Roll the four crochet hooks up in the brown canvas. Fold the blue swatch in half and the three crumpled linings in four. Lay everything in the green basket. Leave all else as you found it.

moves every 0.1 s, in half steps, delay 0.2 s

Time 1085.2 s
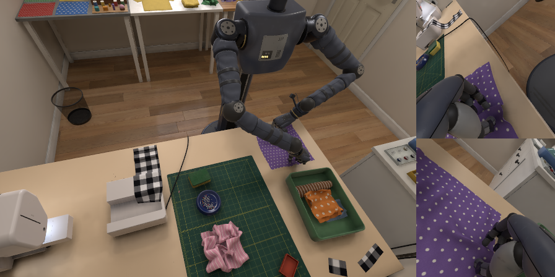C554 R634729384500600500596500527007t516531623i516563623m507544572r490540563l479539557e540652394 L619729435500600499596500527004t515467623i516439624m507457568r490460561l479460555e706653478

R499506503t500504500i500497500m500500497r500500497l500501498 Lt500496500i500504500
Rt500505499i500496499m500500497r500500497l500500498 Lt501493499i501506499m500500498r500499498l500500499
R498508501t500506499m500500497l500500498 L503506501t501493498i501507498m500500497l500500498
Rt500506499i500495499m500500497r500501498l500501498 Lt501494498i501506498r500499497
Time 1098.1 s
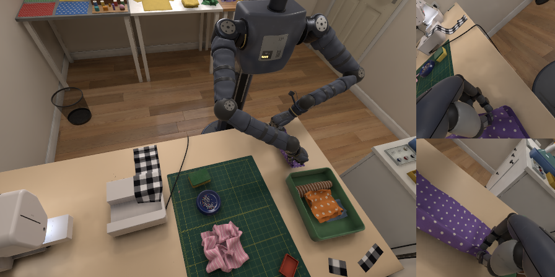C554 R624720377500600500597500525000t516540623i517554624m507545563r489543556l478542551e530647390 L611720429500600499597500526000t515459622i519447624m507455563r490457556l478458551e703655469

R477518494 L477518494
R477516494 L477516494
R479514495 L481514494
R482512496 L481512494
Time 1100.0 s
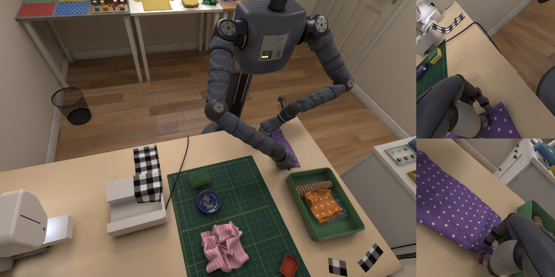C554 R612728374500600500597500525000t516540623i517554624m507545563r490543556l478542551e522651393 L599728425500600499597500526000t514459622i519447624m507455563r490457556l478458551e693663463

Rt499478501i498520501m499500509r500498508l501498505 Lt502522502i497479502m499501509r500502508l501502507
hold
Rt500492500m500500505l500500502 Lt500508500r500500504l500500503
Ri500501500m500500502r500500502l500500502 Lt500502500m500500501
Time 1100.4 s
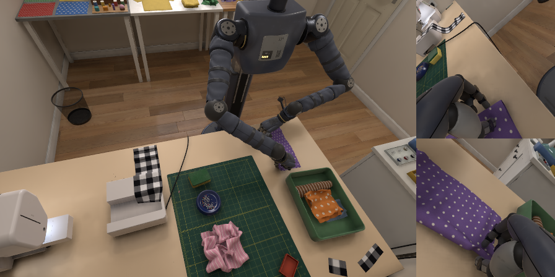C554 R612728374500600500597500525019t515523624i515571625m506543571r490541563l479539556e522651393 L599728425500600499597500526019t515477624i515429625m506456572r490460563l479461557e693663463

hold
Rl500500502 Lr500500501
hold
Rl501500501
hold
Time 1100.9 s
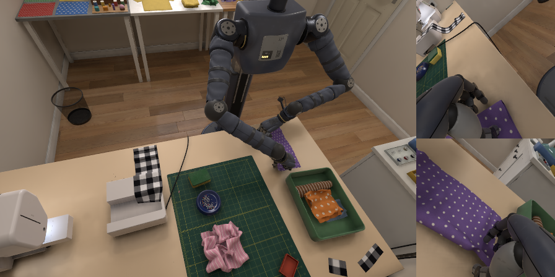C554 R612728374500600500597500525025t515519624i515574625m506543574r490540566l479539560e522651393 L599728425500600499597500526025t515481624i515425625m506457574r490460566l478461559e693663463

hold
Li500501500
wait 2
R500494500e500490496 L500494500
R500486500 L500486500
R500476500 L500476500
R500468500 L498470501
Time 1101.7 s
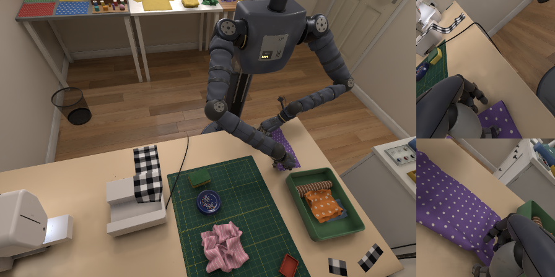C554 R613726374500600500597500525025t515519624i515574625m506543574r490540566l479540560e521650392 L599726425500600499597500525025t515481624i515426625m506457574r490460566l478461559e693663463

R500462500502504499500 L501464502500498500500
R498462501503508501500 L503462501503494501500
R494466501503512501500 L510466502503488501500
R491472500504516500500 L517474502503484501500
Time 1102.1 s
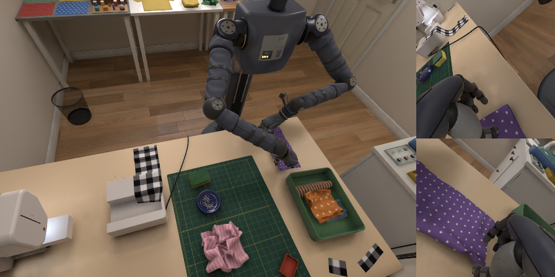C554 R612720374500600501597500523025t515519624i515574625m506543574r490540566l479540560e520647391 L599720426500600499596500527025t515481624i515426625m506457574r490460566l478461559e694661463

R488480502504520500500 L524480503504482503500
R486480503504520500500 L531482504504480503500
R483482502504520500500e474482498 L539482507504480503500
R481484503504520500500e474480498 L546484506504480503500
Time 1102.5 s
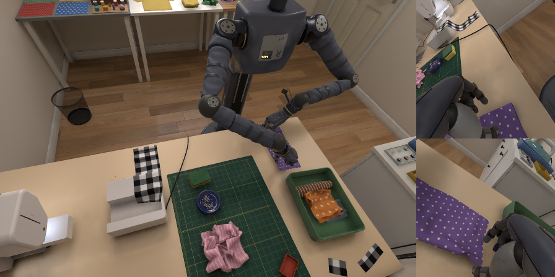C554 R610715375500600503599500511025t515519624i515574625m506543574r490540566l479540560e515643390 L603715426499600502592501538025t515481624i515426625m506457574r490460566l478461559e698659466

R481486503504520500500 L547486505505480502500
R481488503504520500500 L547488505505482502500
R480490506504520500500 L547490505504482503500
R481492507504520500500 L547492503503480501500
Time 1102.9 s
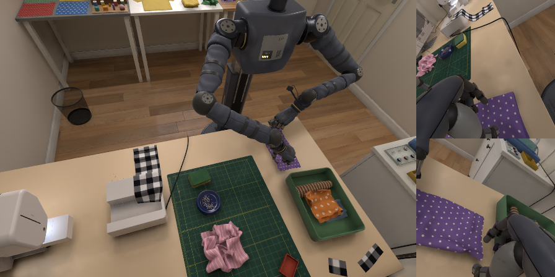C554 R606711375501600507600499494025t515519624i515574625m506543574r490540566l479540560e508639390 L614711427496600505585501553025t515481624i515426625m506457574r490460566l478461559e706653476

R486492507504520500500 L542492503503480501500
R490494507504520500500 L539494502504482503500
R494496510504518500500 L534496500504482503500
R496498509504518500500 L529498499504480503500
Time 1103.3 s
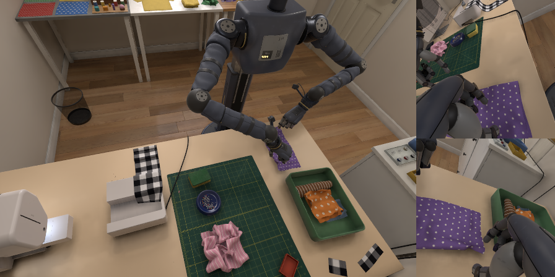C554 R603709377502599510598500479025t515519624i515574625m506543574r490540566l479540560e503638391 L624709428494600506576501565025t515481624i515426625m506457574r490460566l478461559e710648485

R497498511504520498500 L525498496502480504500
R495498512504520495500 L525498496502482504500
R495498512505520497500 L527498495502482504500
R496498513505520497500 L525496492503480505500
